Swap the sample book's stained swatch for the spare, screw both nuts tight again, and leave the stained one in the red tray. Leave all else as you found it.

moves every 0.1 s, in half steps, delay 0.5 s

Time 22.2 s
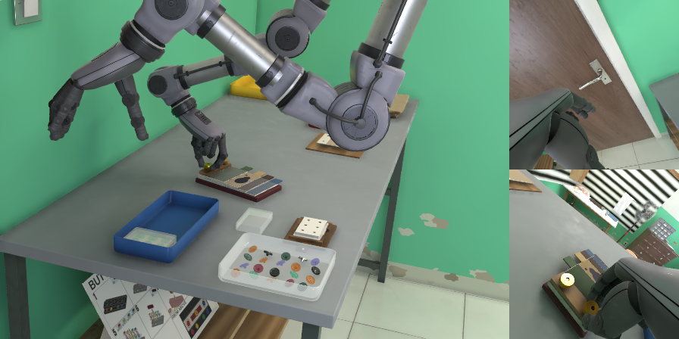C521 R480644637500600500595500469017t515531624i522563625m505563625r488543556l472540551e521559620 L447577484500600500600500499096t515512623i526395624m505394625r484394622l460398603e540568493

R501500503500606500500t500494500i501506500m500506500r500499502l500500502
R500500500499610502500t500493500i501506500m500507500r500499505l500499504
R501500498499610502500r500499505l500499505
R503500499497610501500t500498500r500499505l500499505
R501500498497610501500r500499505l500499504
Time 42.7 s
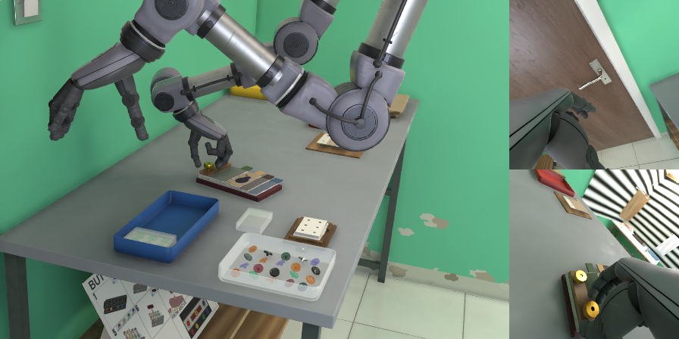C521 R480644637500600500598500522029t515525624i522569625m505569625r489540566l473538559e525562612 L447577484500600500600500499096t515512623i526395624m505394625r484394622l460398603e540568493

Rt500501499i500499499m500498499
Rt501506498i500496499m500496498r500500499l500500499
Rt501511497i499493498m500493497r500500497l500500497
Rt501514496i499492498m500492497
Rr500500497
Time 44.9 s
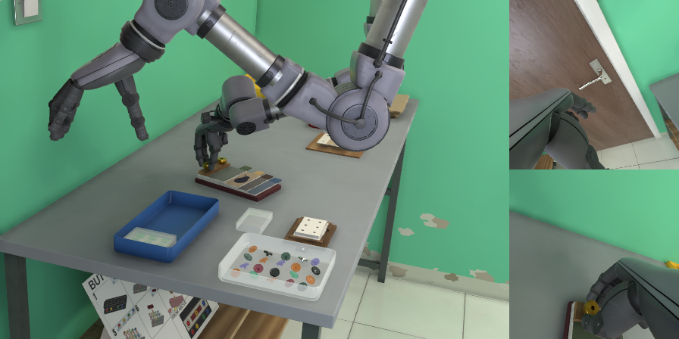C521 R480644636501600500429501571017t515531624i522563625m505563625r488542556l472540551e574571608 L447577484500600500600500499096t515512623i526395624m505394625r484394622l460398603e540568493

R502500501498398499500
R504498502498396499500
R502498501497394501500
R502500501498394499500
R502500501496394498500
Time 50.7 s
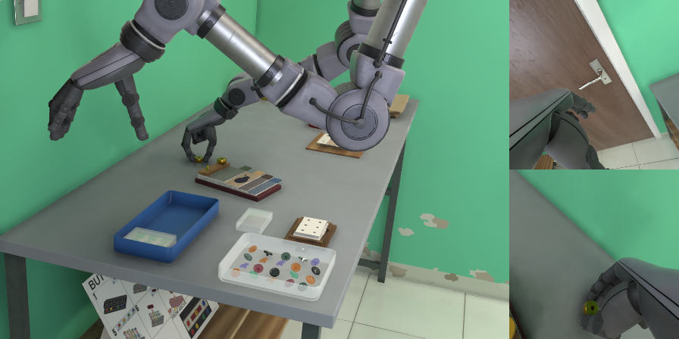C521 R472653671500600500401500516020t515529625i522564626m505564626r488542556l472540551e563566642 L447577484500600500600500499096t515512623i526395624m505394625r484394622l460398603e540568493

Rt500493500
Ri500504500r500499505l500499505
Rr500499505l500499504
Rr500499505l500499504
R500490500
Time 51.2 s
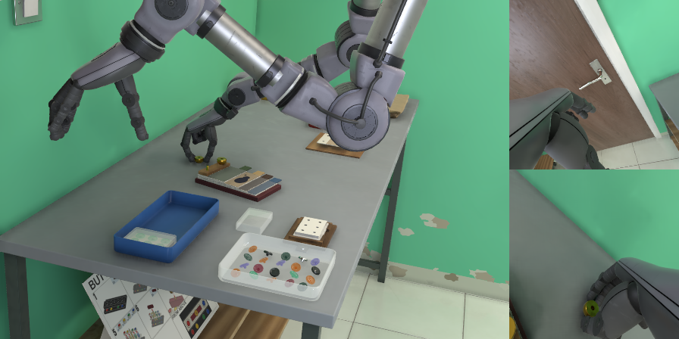C521 R472653671500600500401500516030t515524625i522570626m505569626r488542557l472540552e563566642 L447577484500600500600500499096t515512623i526395624m505394625r484394622l460398603e540568493

R503472499
R504454496500510500500
R508444488500526500500
R512448479500544500500
R517462475500558500500
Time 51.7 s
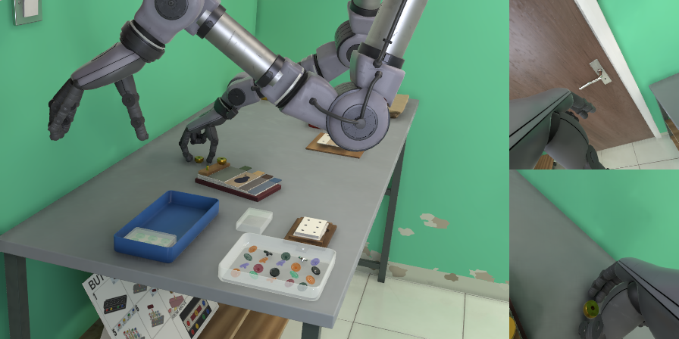C521 R472652671500600500401500516038t515520625i523574626m505574626r489540565l473538559e563566642 L447577484500600500600500499096t515512623i526395624m505394625r484394622l460398603e540568493

R519478471500566500500
R520488470500570500500
R521494468500570500500
R520498470500568500500
R520500470500568500500
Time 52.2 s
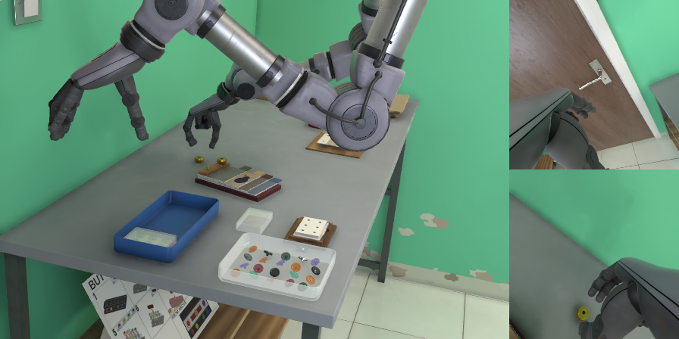C521 R475640667500600500410500543038t515520625i523574626m505574626r489540566l473538559e573567639 L447577484500600500600500499096t515512623i526395624m505394625r484394622l460398603e540568493

R520502470501570498500
R518502469501570498500
R520502470501570498500
R520502470501568498500
R519502471501564498500
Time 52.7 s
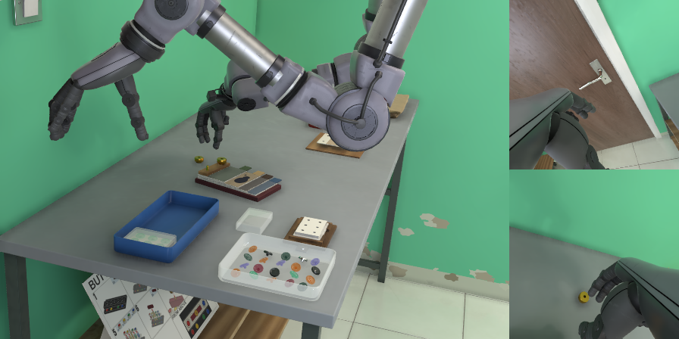C521 R481638660499600499453500588038t515520625i523574626m505574626r489540566l473538559e571571623 L447577484500600500600500499096t515512623i526395624m505394625r484394622l460398603e540568493

R515502474499556497500
R512500479499546497500
R507500486498530499500
hold
hold
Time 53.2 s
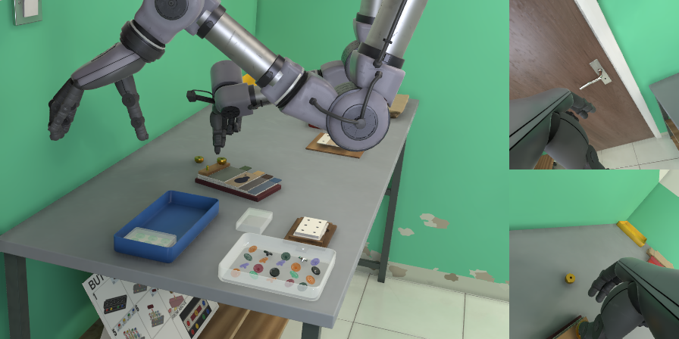C521 R486638652499600500512500599038t515520625i523574626m505574626r489540566l473538559e562572612 L447577484500600500600500499096t515512623i526395624m505394625r484394622l460398603e540569493

R500500500501500498500
hold
hold
R498518499t500499500i500501500m500501500
R496532498
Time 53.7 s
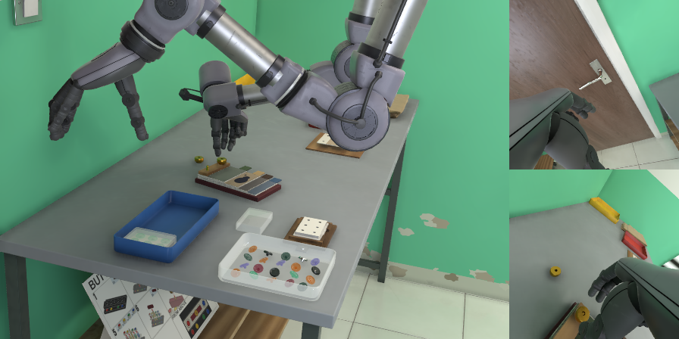C521 R488638649500600500535500594038t515520625i523574626m505574626r489540566l473538559e557572610 L447577484500600500600500499096t515512623i526395624m505394625r484394622l460398603e540568493

R496534498
R498524499
R500514500
hold
hold
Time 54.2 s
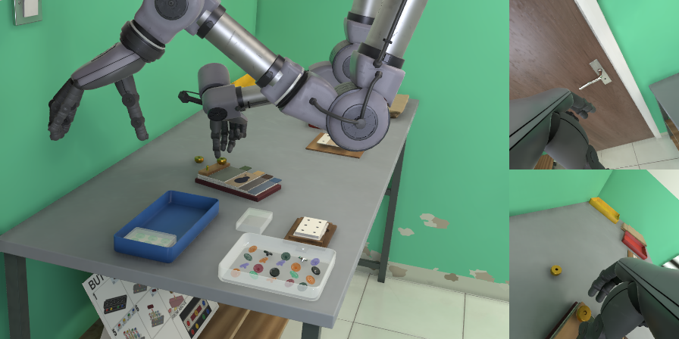C521 R488641649500600500535500594039t515520625i523574626m505574626r489540566l473538559e556571610 L447577484500600500600500499096t515512623i526395624m505394625r484394622l460398603e540568493

hold
Rt500504500i500496500m500496500
Rt500506500i499494500m500494500
hold
Rt500505500i499494500m500494500
Rt500505500i499494500m500494500
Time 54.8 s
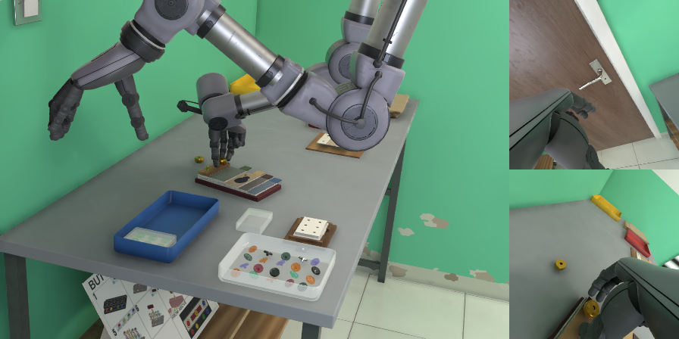C521 R487645649500600500535500594040t515520625i523574626m505574626r489540566l473538559e555571610 L447577484500600500600500499096t515512623i526395624m505394625r484394622l460398603e540568493

Ri499494500m500494500
Rt500505500i499493500m500494500
Rt500505500i500499499m500499499
Rt500501500i500497499m500498499
Rt501507498i500495498m500496498r500500499l500500499
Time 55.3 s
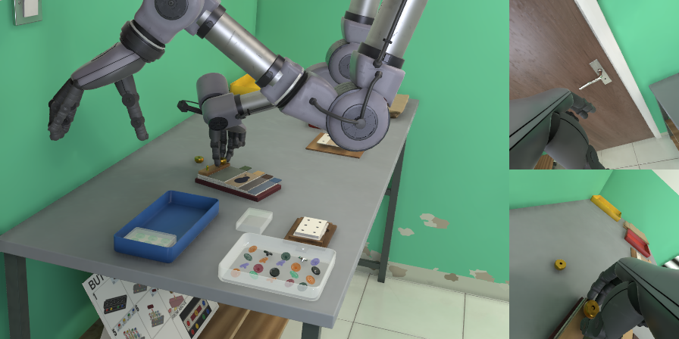C521 R487645649500600500535500594024t515527625i522566626m505566626r489540566l473538559e555571610 L447577484500600500600500499096t515512623i526395624m505394625r484394622l460398603e540568493

Rt501511496i499491498m500492497r500500497l500500497
Rt502514495i499490497m500491496
R500500500500476500500m500492497r500500497
R500500500499436502500t502514496r500500497l500500498
R503500499499404502500t501515496l500500498
R503498499500394500500r500500497l500500498
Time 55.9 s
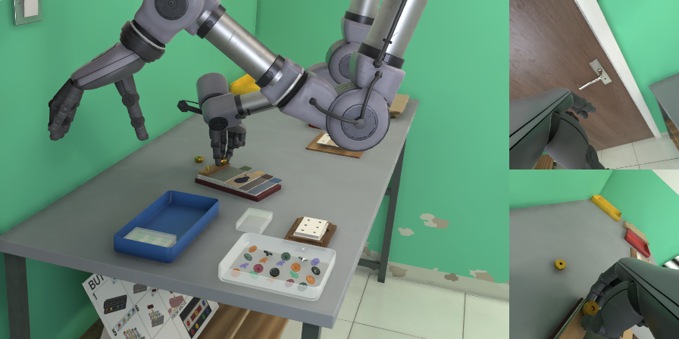C521 R487645649500600500535500594018t515530624i522563626m505563626r489540565l473538558e555571610 L447577484500600500600500499096t515512623i526395624m505394625r484394622l460398603e540568493

R503498499500392500500r500501497l500501498
R503500499499392502500
R504500500499390502500r500501498l500501498
R504498502499392502500
R504498502499398502500t500514496r500501498l500501498
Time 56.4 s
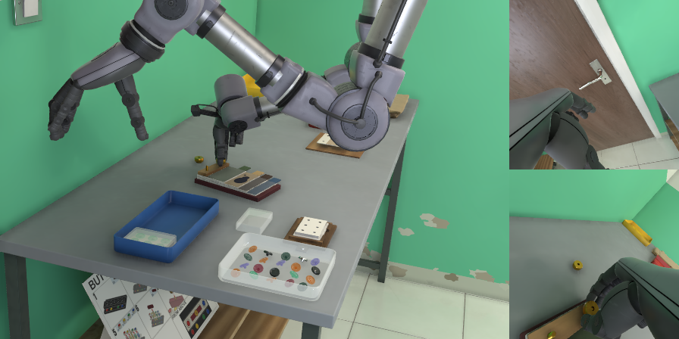C521 R487645649501600500477501597017t516530624i522562625m505562625r489540560l473538555e570572611 L447577484500600500600500499096t515512623i526395624m505394625r484394622l460398603e540568493

R504498502499404502500
R502498501499404502500
R502498501499404502500
R501498503497400501500
R501500503498396499500
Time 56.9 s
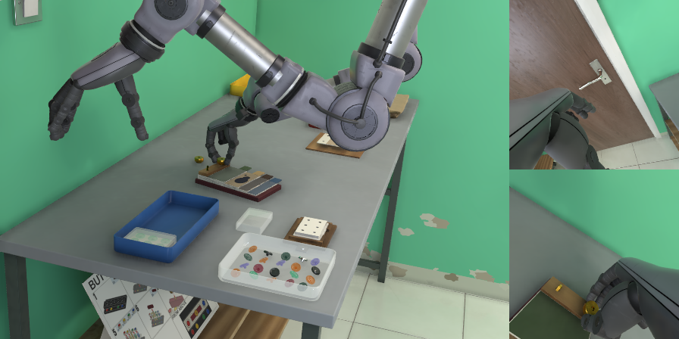C521 R488645648501600500407501537017t516530624i522562625m505562625r488542557l472539552e585568625 L447577484500600500600500499096t515512623i526395624m505394625r484394622l460398603e540568493

R501498503498392499500
R501498503498392499500
R501498503498392499500
R501498503498390499500
R499498502496392498500
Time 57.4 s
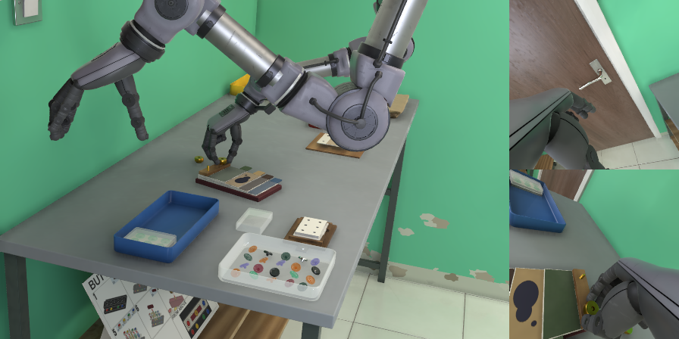C521 R488645649500600501413501451017t515530624i522562625m505562625r488542556l472540551e580563647 L447577484500600500600500499096t515512623i526395624m505394625r484394622l460398603e540568493

R499498502499392497500
R499498502499390497500t499515496m500494498r500501500
R500498500499390497500
R500498500501390498500
R498498499501392498500
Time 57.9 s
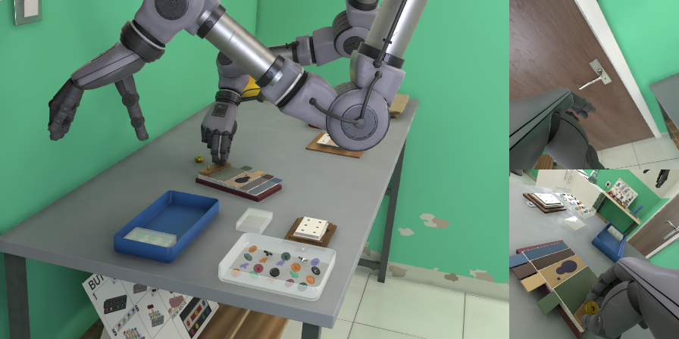C521 R489645649499600501491501400017t515530624i522562625m505562625r488542556l472540551e556562650 L447577484500600500600500499096t515512623i526395624m505394625r484394622l460398603e540569493

R498498499502394496500
R499498497502432496500
R501498498501470498500
Rt502515495i499493498
hold
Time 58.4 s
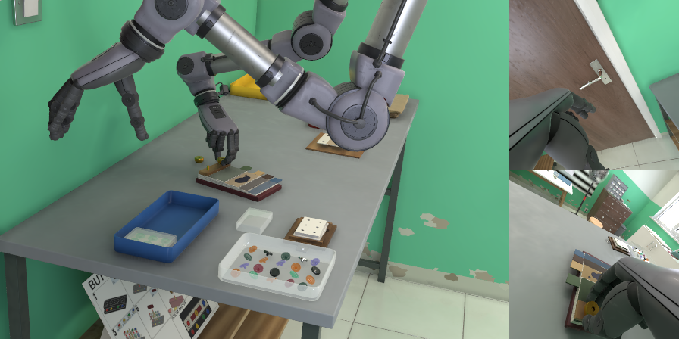C521 R489645650499600499579501438017t513530624i522562625m505562626r488543556l472540551e533562634 L447577484500600500600500499096t515512623i526395624m505394625r484394622l460398603e540569493

hold
R498498499502502501500t502510497i500494498m500495498
R498496499502506501500t500503500i500498500m500498500
R499496502500518500500t500499500i500501500m500501500
R501496503500536500500
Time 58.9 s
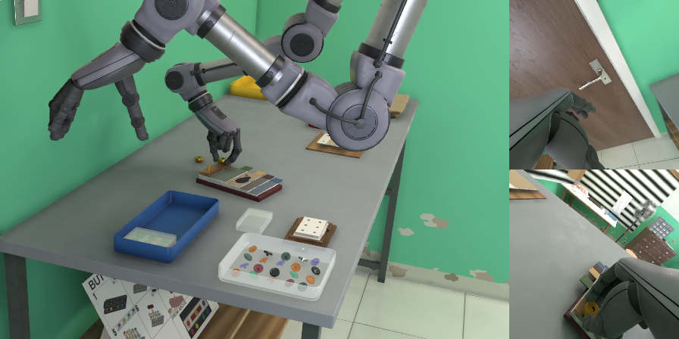C521 R489645649500600499594500465017t514530624i522562625m505563626r488543556l472540551e530563629 L447577484500600500600500499096t515512623i526395624m505394625r484394622l460398603e540568493

R501496503500566500500t500500499i500501500
R502498501500594500500t500499500i500501500m500500499
R500500500500606500500t500497500i500503499m500503499
R501500498497610501500t501494500i501508499m500507499r500499503l500499503
R501500498497612501500t501494500i501509500m500508499r500498506l500499504
R503500499497610501500t501496500i501506500m500505500r500497507l500499505
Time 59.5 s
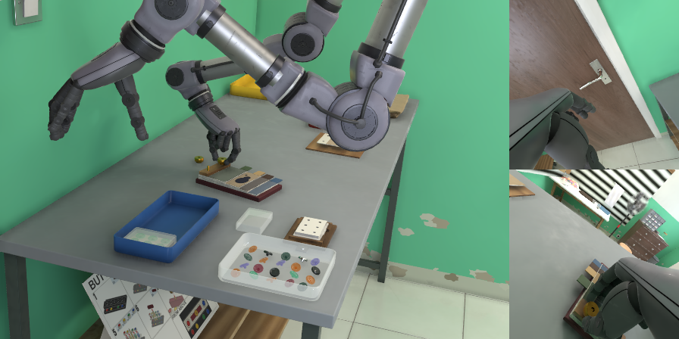C521 R488644649500600500585500447021t513528624i522564626m505565626r488543556l472540551e533562634 L447577484500600500600500499096t515512623i526395624m505394625r484394622l460398603e540568493

R502500496498610504500t501498500i500502500m500501500r500498506l500499505
R504500497498612504500i500499500r500499504l500499504
R504500497498610504500r500500503
R501500498499612502500
R499500497499608502500l500500501
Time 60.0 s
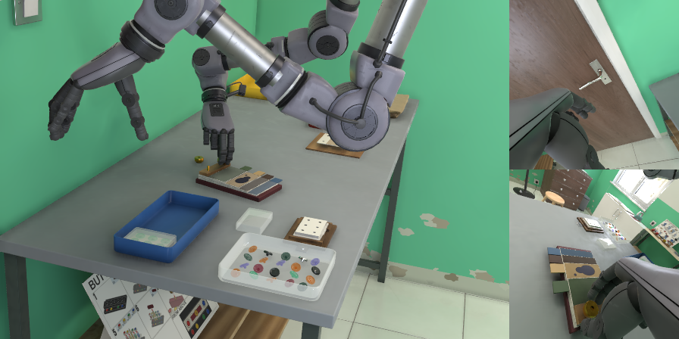C521 R488644649501600501506501400034t514523624i523572625m505572625r488541560l473539554e554562649 L447577484500600500600500499096t515512623i526395624m505394625r484394622l460398603e540568493

R499500497501606503500
R499500497501604503500
R500500496501600503500
R497500496503598504500
R499500497504594502500
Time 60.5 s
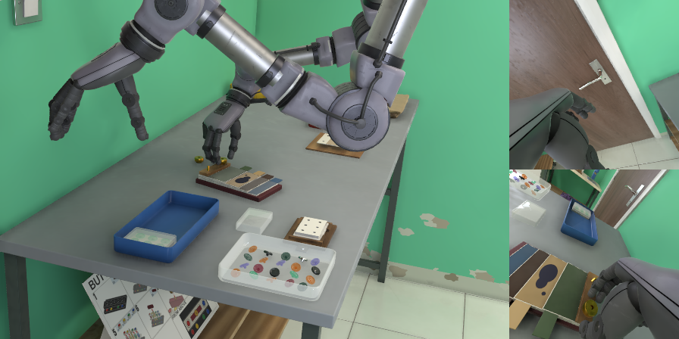C521 R489644649502600500419501441035t515522624i523572625m505572625r489540566l473538559e580562648 L447577484500600500600500499096t515512623i526395624m505394625r484394622l460398603e540568493

R499500497502598501500
R498502499503606499500
R498502499503606499500
R496500498503608499500
R498498499503610499500
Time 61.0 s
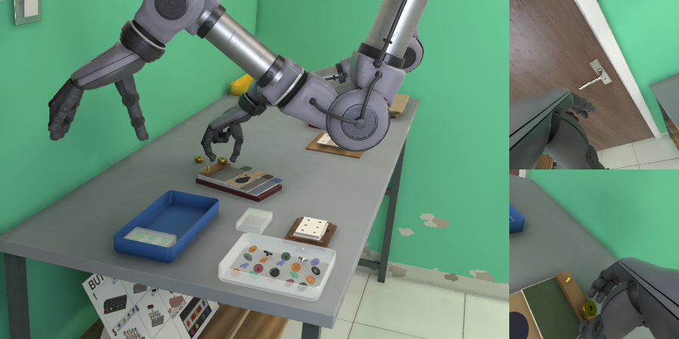C521 R488644649501600499404501528035t515522624i523572625m505572625r489540566l473538560e586568627 L447577484500600500600500499096t515512623i526395624m505394625r484394622l460398603e540568493

R498498499503610499500
R500500500504610497500
R500500500502610496500
R499498502499608497500
R501498503499610497500
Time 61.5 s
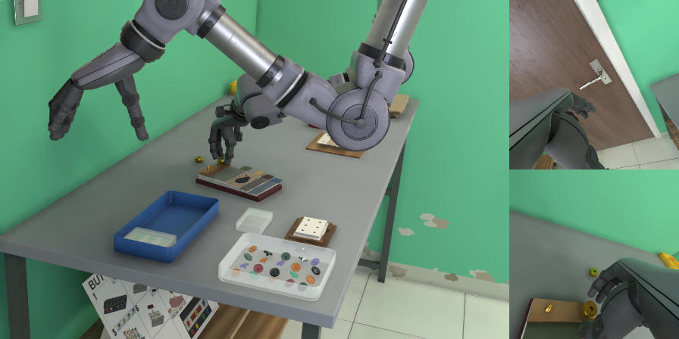C521 R488644649499600498468501595035t515522624i523572625m505572625r489540566l473538560e571572612 L447577484500600500600500499096t515512623i526395624m505394625r484394622l460398603e540569493

R500498500500610496500
R500498500500612496500
R500498500499592497500
R502498501499552497500
R503500499499518497500
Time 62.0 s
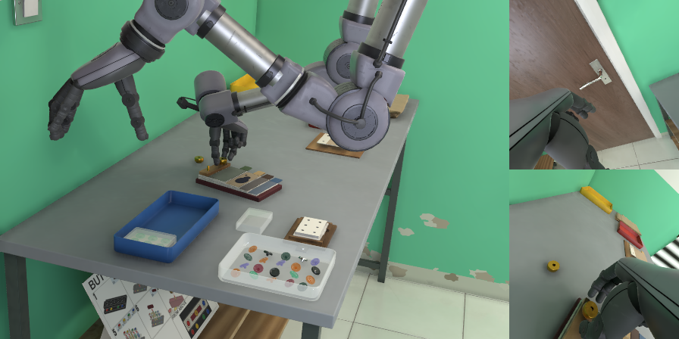C521 R488644649498600499562501579035t515522624i523572625m505572625r489540566l473538560e546570612 L447577484500600500600500499096t515512623i526395624m505394625r484394622l460398603e540569493

hold
hold
R498502499t500502500i500498500m500497500
R498506499t500504500i500495500m500495500
Rt500504500
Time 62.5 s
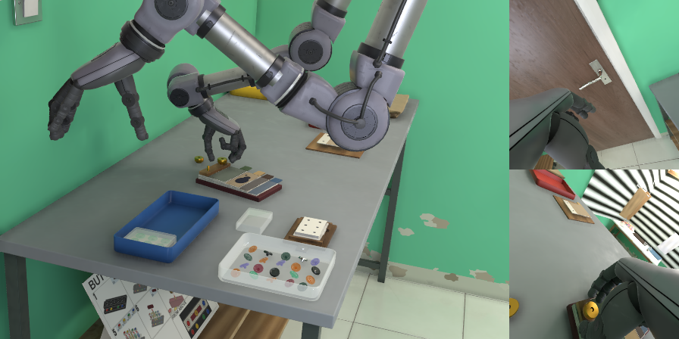C521 R488644649500600500599500517035t515522624i523572625m505572625r489540566l473538560e533565620 L447577484500600500600500499096t515512623i526395624m505394625r484394622l460398603e540568493

Rt500504500i500495500m500495500
R498500499499500502500t500504500i500495500m500495500
Ri500495500m500495500
Rt500504500i500498500m500495500
Rt500504500i500501500m500501500
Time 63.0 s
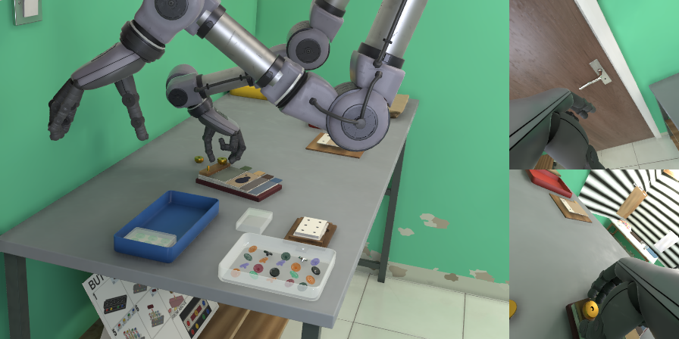C521 R488645649500600500599500516030t515524624i522569625m505569625r489540566l473538560e532565620 L447577484500600500600500499096t515512623i526395624m505394625r484394622l460398603e540568493

Rt500501500m500501500
Rt500504499i500495499m500497499l500500499
Rt501508497i499491498m500492497r500500497l500500497
R500500500500492500500t501512496i499490497m500490496
R500500500500454500500i499492498m500492497r500500497
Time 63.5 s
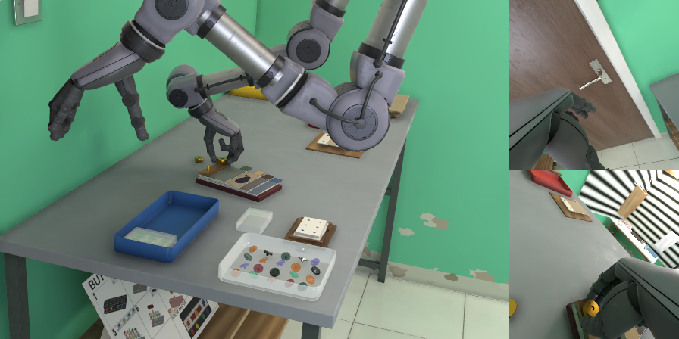C521 R488645649500600500599500516020t515529624i522565626m505564626r489540566l473538560e533565620 L447577484500600500600500499096t515512623i526395624m505394625r484394622l460398603e540568493

R498500499500414500500t501513497r500500497l500500498
R502500496500392500500m500494498r500500497l500500498
R501500498500386500500l500500498
R503500499502386501500r500501497l500500498
R503500499502386501500
R503500499502384501500r500501497l500501498
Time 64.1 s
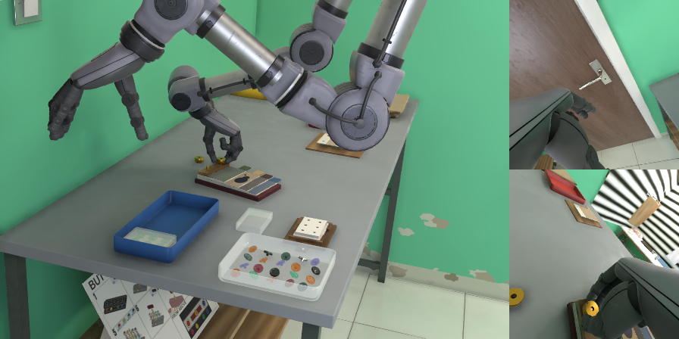C521 R487645649500600499589501546017t515530624i522562625m505561625r489540562l473538556e537567616 L447577484500600500600500499096t515512623i526395624m505394625r484394622l460398603e540568493

R503500499501386503500
R504500500501386503500
R504500500499384502500t500513496r500501499l500501498
R504500500499384502500
R504500500499388502500
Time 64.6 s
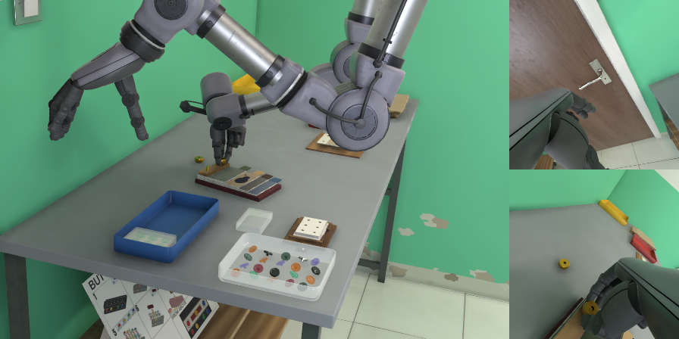C521 R487645649501600499507501600017t516530624i522563625m505562625r488541558l473538554e562572610 L447577484500600500600500499096t515512623i526395624m505394625r484394622l460398603e540568493

R504498500499394502500
R504498502499402502500
R504500502499404502500
R504500502499406502500
R504500502498404499500
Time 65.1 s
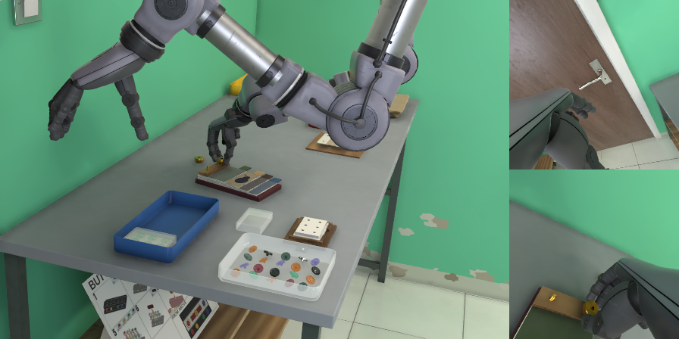C521 R488645648501600500418501557017t516530624i522563626m505562625r488542556l472539551e583569621 L447577484500600500600500499096t515512623i526395624m505394625r484394622l460398603e540568493

R504500502498400499500
R504498502498394499500
R503498504496390498500
R501498503496386498500
R501498503498384499500
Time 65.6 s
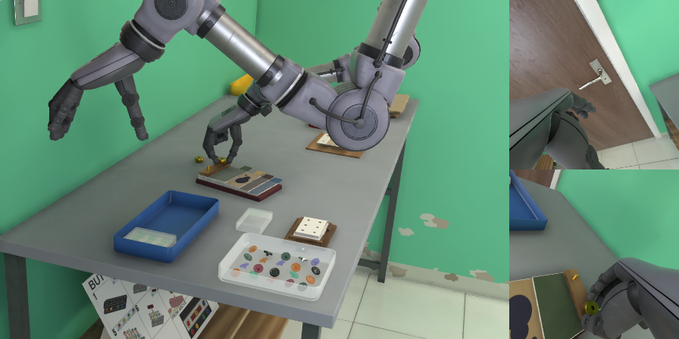C521 R488645649500600501404500474017t516531624i522563626m505562625r488542556l472539551e584564641 L447577484500600500600500499096t515512623i526395624m505394625r484394622l460398603e540568493

R501498503498386499500
R499498502498386499500
R499498502499388497500
R499498502499386497500
R499498502502388496500
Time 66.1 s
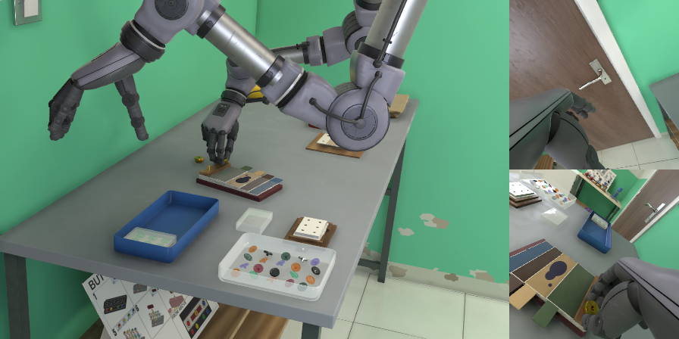C521 R489645649499600501470501405017t515530624i522563626m505562625r488542556l472539551e563562651 L447577484500600500600500499096t515512623i526395624m505394625r484394622l460398603e540569493

R500498500502386496500
R498498499501394498500
R499498497501436498500
hold
hold
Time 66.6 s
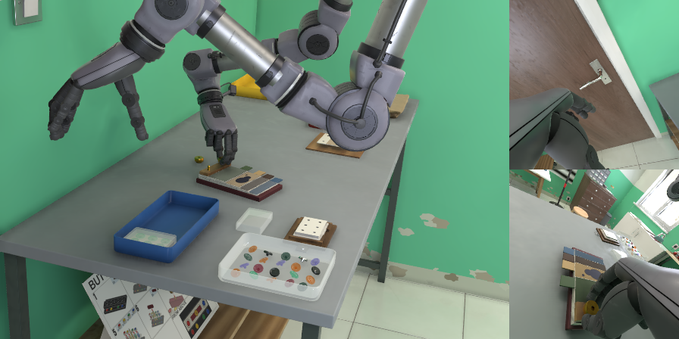C521 R489644650499600499565500424017t515530624i522563626m505562625r488542556l472539551e536562638 L447577484500600500600500499096t515512623i526395624m505394625r484394622l460398603e540569493

hold
hold
R499498502t499509497i500494498m500496498l500501500
R499496502500504500500t500503500i500498500m500499500l500501500
R499496502500518500500t500499500i500501500m500501500l500499500
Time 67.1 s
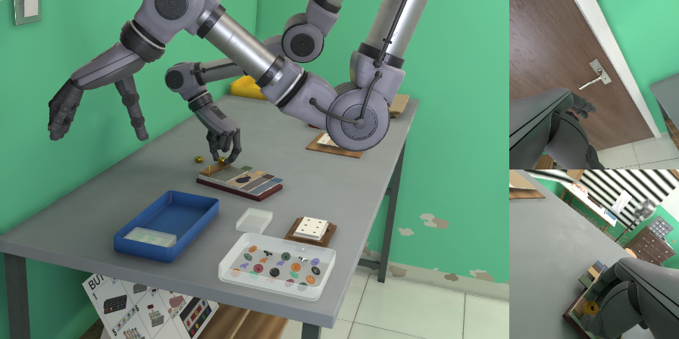C521 R489644649500600499593500464017t515530624i522563625m505562625r488542556l472539551e530563629 L447577484500600500600500499096t515512623i526395624m505394625r484394622l460398603e540568493

R501496503500536500500l500499500
R502498501500566500500t501500500i500501500m500501500
R502500501500592500500t501499500i500501500
R502500501500608500500t500497500i500503500m500503500
R503500499498610499500t500493500i501508500m500508499r500499503l500499503
R501500498497610501500t500494500m500509499r500499505l500499504
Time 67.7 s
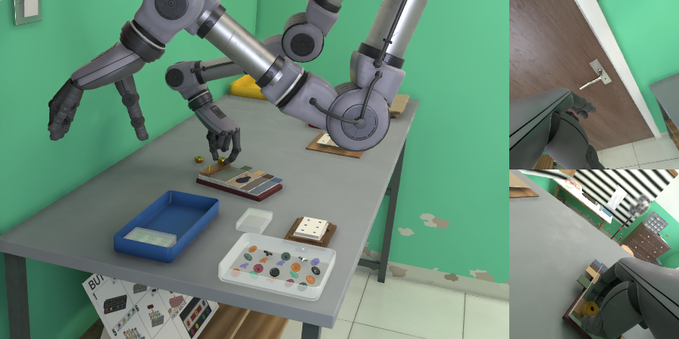C521 R488644649500600500588500452021t515528624i522564626m505564626r488542556l472539551e531562631 L447577484500600500600500499096t515512623i526395624m505394625r484394622l460398603e540568493

R501500498497612501500m500506499r500499505l500499506
R504500497497610501500t500499500i500501500m500501500r500499506l500499505
R502500496498610504500r500499505l500499504
R502500496498612504500
R502500496499610502500
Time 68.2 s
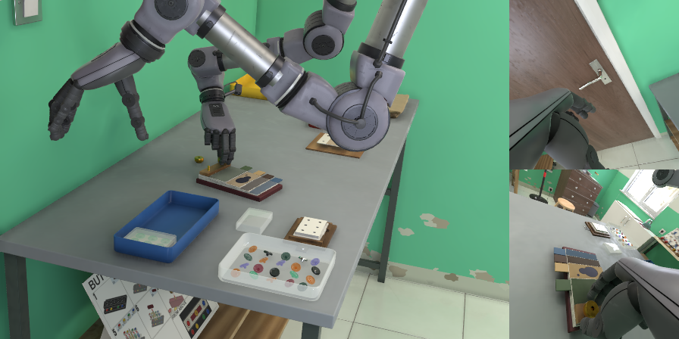C521 R488644649501600501514501401033t515523624i523571626m505571625r488541559l473538553e549563647 L447577484500600500600500499096t515512623i526395624m505394625r484394622l460398603e540568493

R501500498499608502500r500500501l500500501
R499500497501604503500
R499500497501602503500
R500500496501600503500
R499500497504598502500
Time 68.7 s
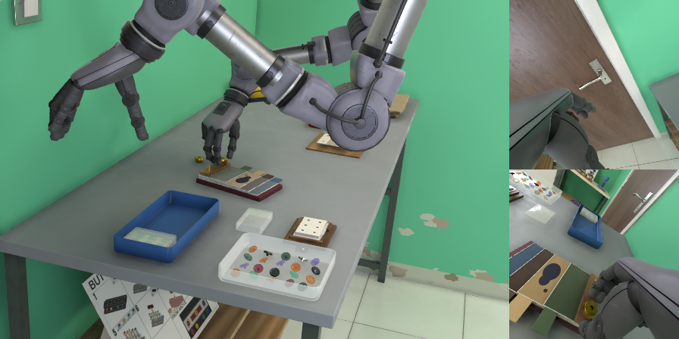C521 R489644649502600500424501435035t515522624i523572626m505572625r489540565l473537559e576561651 L447577484500600500600500499096t515512623i526395624m505394625r484394622l460398603e540568493

R499500497504598502500
R497500496502600501500
R499502497503604499500
R498500499503608499500
R498500499503610499500
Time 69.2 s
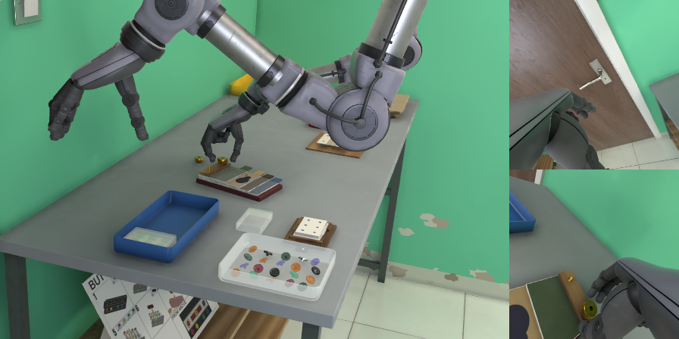C521 R489644649501600499402501519035t515522624i523572626m505572625r489540566l473537559e587567631 L447577484500600500600500499096t515512623i526395624m505394625r484394622l460398603e540568493

R497500501503610499500
R497500501503610499500
R498500499501612498500
R500498500502612496500
R500498500500610496500
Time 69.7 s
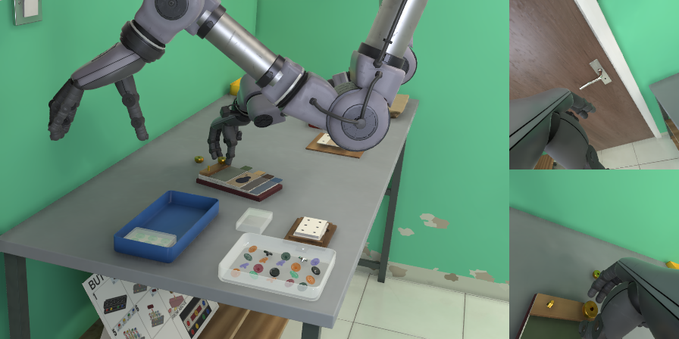C521 R488644649500600498459502591035t515522624i523572626m505572625r489540566l473537559e576571614 L447577484500600500600500499096t515512623i526395624m505394625r484394622l460398603e540569493

R500498500500610496500
R500500500499610497500
R502498501499612497500
R502498501499594497500
R502498501500552496500
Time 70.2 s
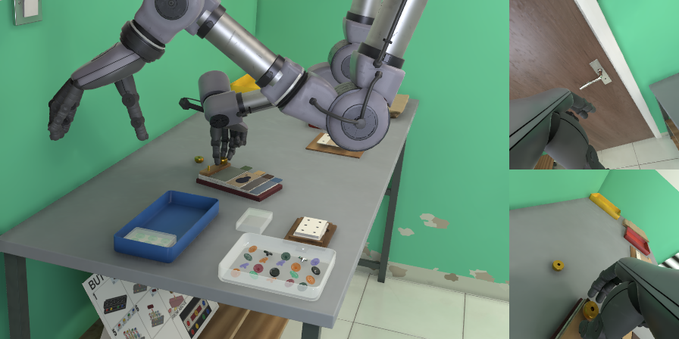C521 R488644649499600499554501584035t515522624i523572626m505572625r489540566l473537559e551571611 L447577484500600500600500499096t515512623i526395624m505394625r484394622l460398603e540569493

R503500499499518497500
hold
hold
R498502499t500503500i500495499m500497500
R498504499t500505500i499493499m500495500
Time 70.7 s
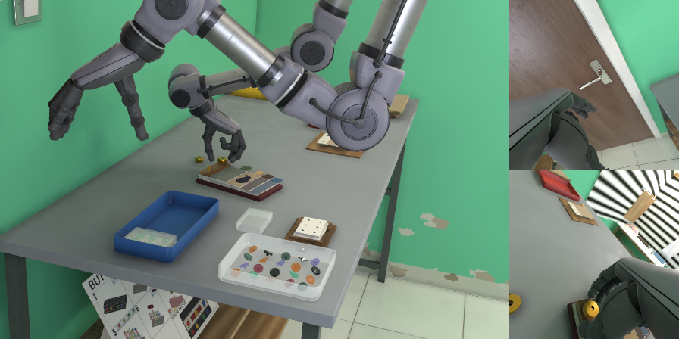C521 R488644650499600501598501517035t515522624i523572626m505572625r489540566l473537559e533566620 L447577484500600500600500499096t515512623i526395624m505394625r484394622l460398603e540569493

R498504499
R500502500t500504500i500496500m500495500
Rt500504500i500497500m500495500
Rt500504500i500496500m500495500
Rt500504500i500501500m500495500
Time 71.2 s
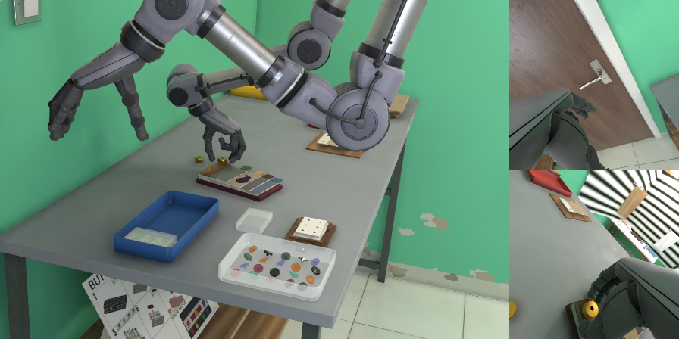C521 R488644649500600500599500516030t515524624i522568625m505570625r489540566l473537559e533565620 L447577484500600500600500499096t515512623i526395624m505394625r484394622l460398603e540568493

Rt500504500m500500499
Rt500504499i500498500m500498499
Rt500508497i500495499m500496498r500500497l500500498
hold
R500500500498492499500t501508497i500495498m500494498r500500497l500500497
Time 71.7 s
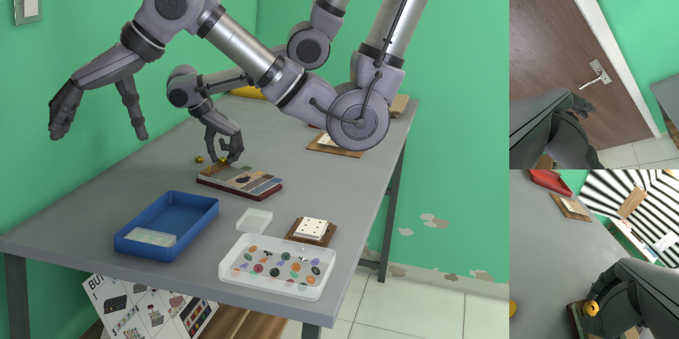C521 R488644649500600500599500516020t515530625i522565625m505564626r489540566l473537559e533565620 L447577484500600500600500499096t515512623i526395624m505394625r484394622l460398603e540568493

R498500499500454500500t501508498r500500497
R498500499500414500500r500500497l500500498
R502500496500392500500t500509498l500500498
R503500499500384500500t500511497i500495499r500500497l500500498
R503500499502386501500t500512497i500494499m500495498l500500498
R503500499502386501500t500513497m500494498r500501497l500501498
R503500499501386503500l500501498
